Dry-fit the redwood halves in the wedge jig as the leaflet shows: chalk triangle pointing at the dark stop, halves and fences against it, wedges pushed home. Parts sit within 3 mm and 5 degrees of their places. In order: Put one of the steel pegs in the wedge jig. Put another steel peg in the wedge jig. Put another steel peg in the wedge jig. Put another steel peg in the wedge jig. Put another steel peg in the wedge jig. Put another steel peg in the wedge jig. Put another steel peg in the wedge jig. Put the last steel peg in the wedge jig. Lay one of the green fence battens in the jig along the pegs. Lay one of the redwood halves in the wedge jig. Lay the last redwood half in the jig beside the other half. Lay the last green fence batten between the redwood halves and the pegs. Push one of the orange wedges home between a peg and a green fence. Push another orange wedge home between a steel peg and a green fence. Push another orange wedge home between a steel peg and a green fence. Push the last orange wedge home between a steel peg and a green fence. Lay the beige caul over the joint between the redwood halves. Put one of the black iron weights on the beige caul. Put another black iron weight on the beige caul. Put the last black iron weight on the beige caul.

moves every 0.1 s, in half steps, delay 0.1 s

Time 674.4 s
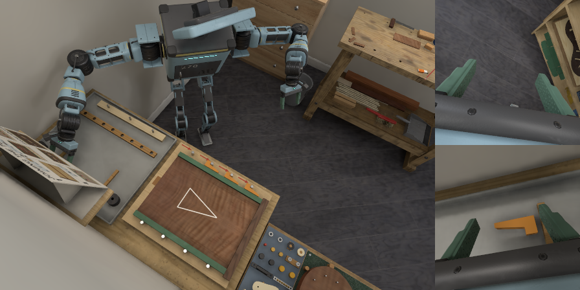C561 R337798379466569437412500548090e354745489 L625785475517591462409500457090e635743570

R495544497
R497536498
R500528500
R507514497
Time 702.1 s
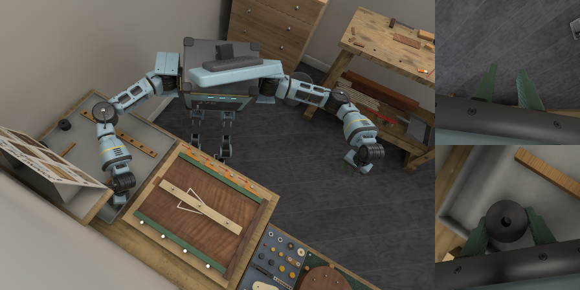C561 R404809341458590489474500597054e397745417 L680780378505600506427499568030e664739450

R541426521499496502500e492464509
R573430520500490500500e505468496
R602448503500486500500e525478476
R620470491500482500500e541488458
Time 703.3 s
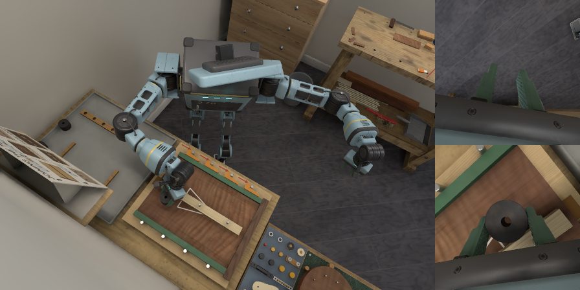C561 R474791338465590475442500581054e430736396 L681780378505600506427499568030e664739450

R627494486499480502500e598500472
R623496486500482500500e598500480
R602496489500484500500e584500487
R576496492498488499500e564502493
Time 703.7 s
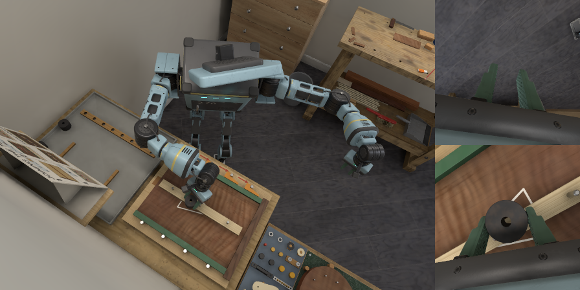C561 R500791335468590470431500572054e451736391 L681780378505600506427500568030e664739450

R541496495498494499500e534500498
Re513498499
hold
hold
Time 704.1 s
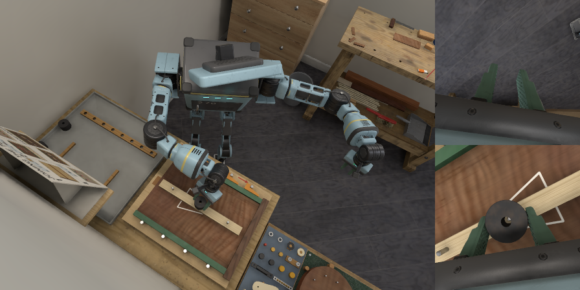C561 R505791334469590469429500570054e455737390 L681780378505600506427499568030e664739450

hold
hold
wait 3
R501502503
R500508504
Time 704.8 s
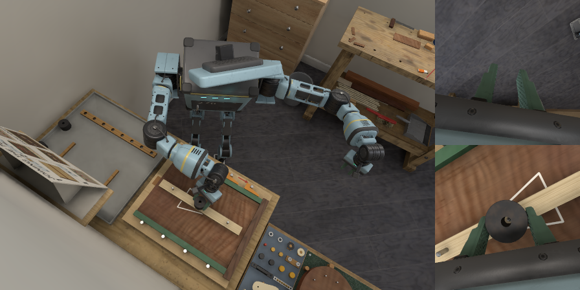C561 R505791334469590469429500570054e455737390 L681780378505600506427500568030e664739450

R499516502
R500520500
R502528501
R502532501
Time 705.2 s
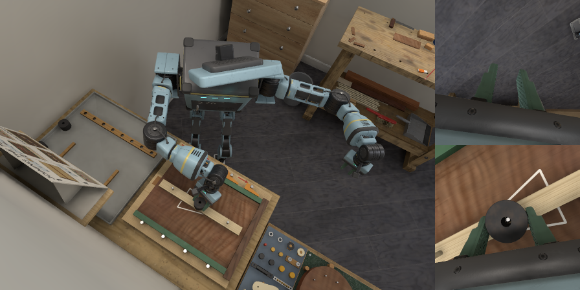C561 R505796335469590469429500570054e455740390 L681780378505600506427500568030e664739450

R500520500
R499504502
hold
hold
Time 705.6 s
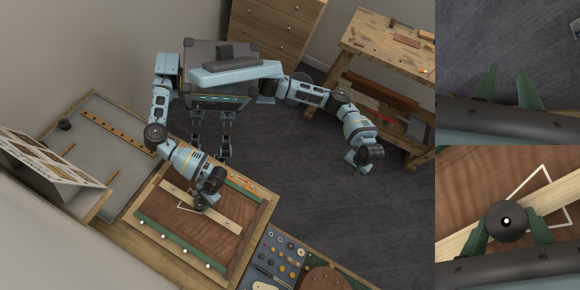C561 R505799335469590469429500570054e455742390 L681780378505600506427500568030e664739450

R503496499
R502500497500500500514
hold
hold
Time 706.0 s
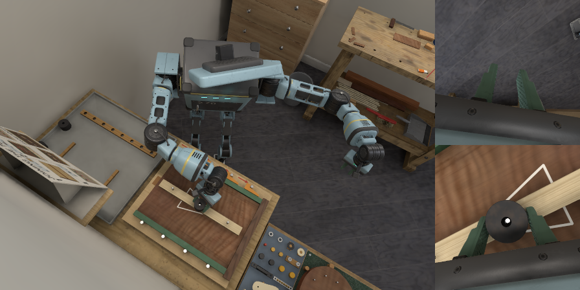C561 R505799334469590469429500571068e455742390 L681780378505600506427500568030e664739450

R501500503
R500494500
R500466500e499476502
R491440504e489462502
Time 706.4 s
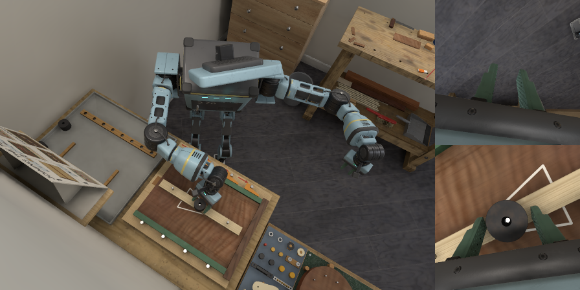C561 R505796334469590469429500570068e455740390 L681780378505600506427499568030e664739450

R456444517499504502500e454466506
R415468529499510502495e417478511
R389486536499512502500e398486518
R382498541501514503500
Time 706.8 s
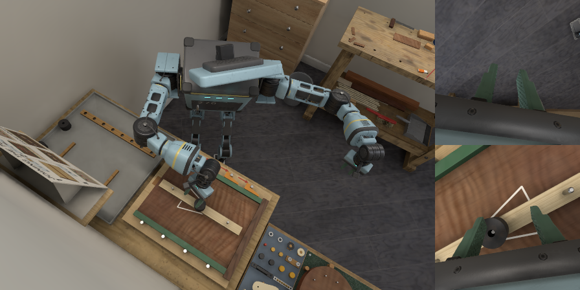C561 R489788340467589469433501574063e439734393 L681780378505600506427499568030e664739450

R380502542501514503500
R380504542500514504500
R379504541500514504500
R379504541501514503500e408498555
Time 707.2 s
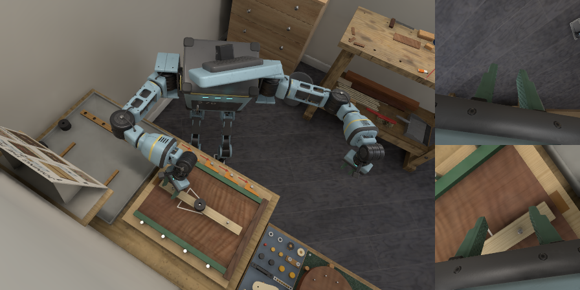C561 R463788349461588472441500581063e417735402 L681780378505600506427499568030e664739450

R380504542501514503500e410496563
R382504541499512502500e415502569
R382504541500512504500
R380504542500514504500
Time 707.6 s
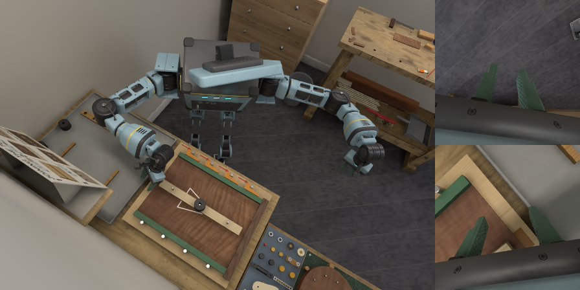C561 R436789358457587476449499586063e398735417 L681780378505600506427500568030e664739450

R380506542501514503500
R382506541499514502500
R382506541498514503500
R380506542500514504500
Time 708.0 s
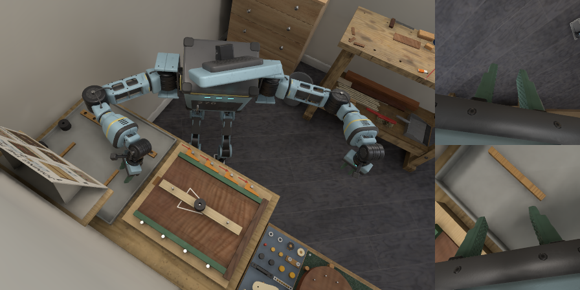C561 R410791367453586480459499591063e384739436 L681780378505600506427499568030e664739450

R380506542500514504500
R380506542500512504500
R382506541498512503500
R382506541498514503500
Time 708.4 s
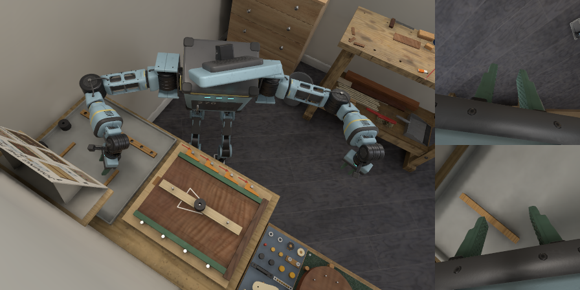C561 R383792376449585484468499595063e377742455 L681780378505600506427499568030e664739450

R382508541501514503500
R382508541501514503500
R383508542498512503500
R382508543498512503500
